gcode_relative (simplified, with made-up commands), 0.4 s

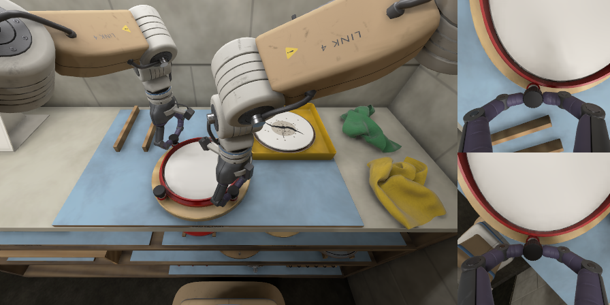R 344 -10 67, 0 0 -100, 77 -64 0, 23, tips 0 -21 130, 0 18 130. L 519 165 65, 0 0 -100, -93 36 0, 23, tips 0 19 129, 0 -20 130. Base. Head 0 49. Camera 109 1 484, 66 0 -75, 0 -100 0

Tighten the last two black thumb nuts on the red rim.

T1 G91 G1 X-0.6 Y-0.9 Z0.1 A0.0 B0.1 C-51.6 S6.7
T1 M100 (thumb) 0.0 3.7 -1.0
T1 M100 (index) 0.0 -3.7 -2.1
T2 G91 G1 X-0.2 Y0.0 Z-0.1 A0.1 B0.3 C-51.3 S6.5
T2 M100 (thumb) 0.0 -2.6 -1.6
T2 M100 (index) 0.0 4.9 -2.0
